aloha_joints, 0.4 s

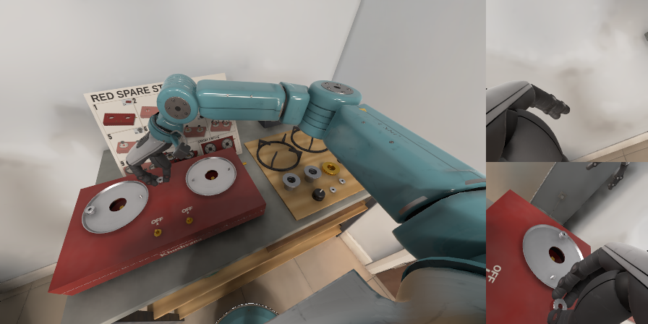R joints 101 17 -84 93 88 -60 2, 499 66 951, 0 -1 -100, 27 96 -1, 11, tips 15 32 124, 24 57 125, 7 60 125. L joints 133 80 -111 94 76 -68 34, 543 513 1007, 0 0 -100, -95 -31 0, 96, tips 15 12 123, 24 -102 126, 6 -107 125. Torso joints 222. Base. Head -23 46. Camera 179 -31 1277, 64 -27 -72, -39 -92 0
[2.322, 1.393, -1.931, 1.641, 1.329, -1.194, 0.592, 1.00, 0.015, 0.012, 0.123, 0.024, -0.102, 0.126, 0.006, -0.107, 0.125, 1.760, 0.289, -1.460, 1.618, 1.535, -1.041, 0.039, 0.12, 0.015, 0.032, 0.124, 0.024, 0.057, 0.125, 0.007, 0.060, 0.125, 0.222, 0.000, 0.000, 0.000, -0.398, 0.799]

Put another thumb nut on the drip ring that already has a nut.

[2.322, 1.393, -1.931, 1.640, 1.330, -1.194, 0.592, 1.00, 0.015, 0.012, 0.123, 0.024, -0.106, 0.124, 0.007, -0.107, 0.125, 1.753, 0.098, -1.452, 1.430, 1.520, -1.037, 0.014, 0.00, 0.016, 0.042, 0.121, 0.023, 0.051, 0.123, 0.006, 0.055, 0.123, 0.222, 0.000, 0.000, 0.000, -0.396, 0.800]
